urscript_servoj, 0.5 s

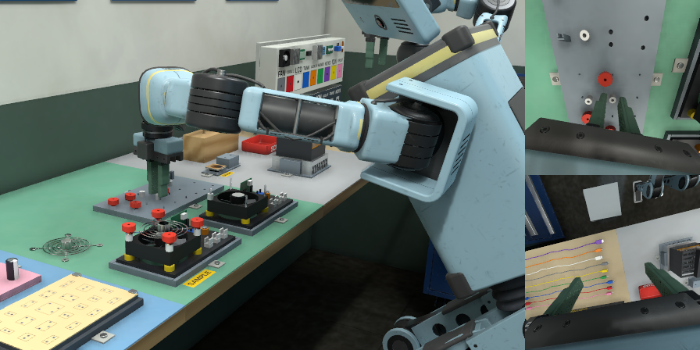R joints 45 126 4 102 128 -96 12, 376 -480 273, 0 0 -100, 0 100 0, 110. L joints 135 35 -107 78 -79 83 -62, 618 246 35, 0 1 -100, -97 22 0, 21. Torso joints 296. Base. Camera -185 1335 470, 43 -86 -28, -89 -46 4
servoj([0.7858, 2.1979, 0.0612, 1.7866, 2.2355, -1.6789, 0.2107]) # right
rq_move(0) # right
servoj([2.3628, 0.6136, -1.8616, 1.3562, -1.3783, 1.4415, -1.0888]) # left
rq_move(207) # left
set_torso([0.296])
set_base([0.000, 0.000, 0.0000])

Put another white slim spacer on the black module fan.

servoj([2.3528, 0.6138, -1.8636, 1.3565, -1.3843, 1.4324, -1.0882]) # left
rq_move(255) # left
